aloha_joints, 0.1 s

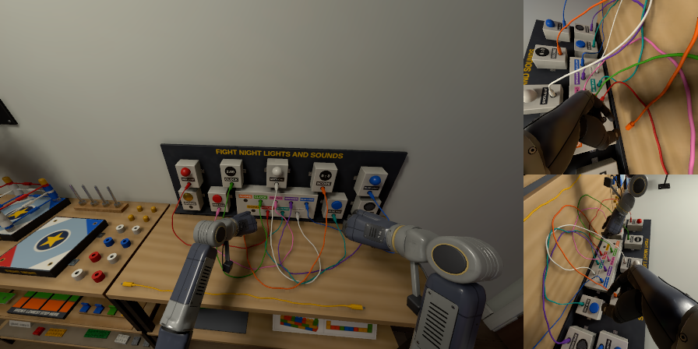R joints 24 28 -6 123 40 -97 -82, 497 -228 215, 73 -23 -65, 31 95 0, 7, tips 15 31 125, 15 63 125, 7 43 74, -10 40 66, -21 39 59. L joints 1 24 -9 91 19 -62 -73, 612 115 62, 63 25 -74, -39 92 -2, 7, tips 15 -31 124, 15 -62 125, 7 -44 74, -10 -40 66, -21 -39 60. Torso joints 544. Base. Camera 122 6 626, 84 7 -54, 8 -100 0
[0.016, 0.420, -0.157, 1.581, 0.340, -1.076, -1.278, 0.08, 0.015, -0.031, 0.124, 0.015, -0.062, 0.125, 0.007, -0.044, 0.074, -0.010, -0.040, 0.066, -0.021, -0.039, 0.060, 0.416, 0.487, -0.102, 2.145, 0.697, -1.698, -1.427, 0.08, 0.015, 0.031, 0.125, 0.015, 0.063, 0.125, 0.007, 0.043, 0.074, -0.010, 0.040, 0.066, -0.021, 0.039, 0.059, 0.544, 0.000, 0.000, 0.000]

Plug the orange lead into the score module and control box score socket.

[0.062, 0.379, -0.161, 1.543, 0.466, -0.946, -1.476, 0.08, 0.015, -0.031, 0.124, 0.015, -0.063, 0.125, 0.007, -0.044, 0.074, -0.010, -0.040, 0.066, -0.021, -0.039, 0.060, 0.416, 0.486, -0.102, 2.145, 0.697, -1.698, -1.427, 0.08, 0.015, 0.031, 0.125, 0.015, 0.063, 0.125, 0.007, 0.043, 0.073, -0.010, 0.040, 0.066, -0.021, 0.040, 0.059, 0.544, 0.000, 0.000, 0.000]
